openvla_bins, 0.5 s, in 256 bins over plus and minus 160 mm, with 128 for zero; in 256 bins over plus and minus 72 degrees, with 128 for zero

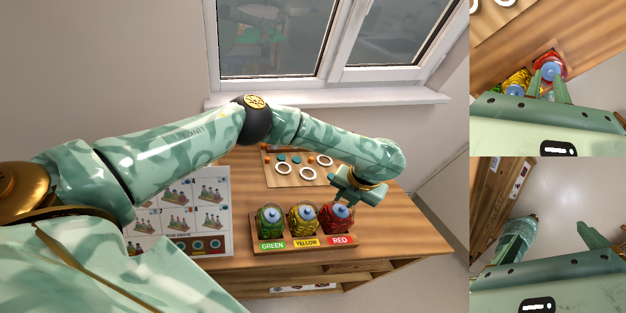R 546 349 229, 0 71 71, 81 42 -42, 110. L 325 130 548, 12 60 79, 76 46 -46, 24. Base. Head 36 45. Camera 644, 0 -71 -71

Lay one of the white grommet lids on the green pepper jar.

128 128 128 128 128 128 255 59 80 168 126 123 126 53 128 128 128 128 128
